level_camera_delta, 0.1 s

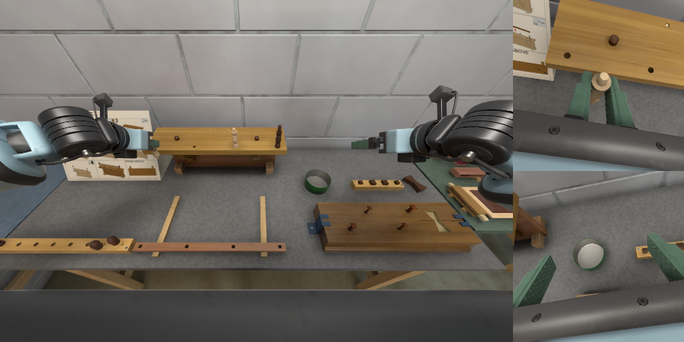R 323 285 364, -6 67 74, 100 0 8, 110. L -317 319 411, 4 68 73, 100 0 -5, 17. Base. Head 0 47. Camera 1400, 0 73 68, 100 0 0

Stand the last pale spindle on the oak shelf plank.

R500500500500500500500 L546487524506500500490 B500500500
